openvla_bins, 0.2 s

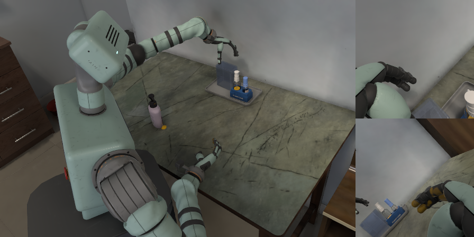R 94 89 1126, -12 -67 74, 98 -18 -1, 43, tips -22 21 90, 18 76 105, 4 77 105. L 223 -268 1401, 31 88 37, -83 44 -33, 80, tips 11 7 104, 19 -86 105, 3 -86 105. Base. Camera 887, -14 -76 -64

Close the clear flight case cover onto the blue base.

128 128 128 128 128 128 133 128 128 128 128 128 128 128 128 128 118 125 150 111 118 106 252 128 128 128 128 128 128 128 128 128 128 128 128
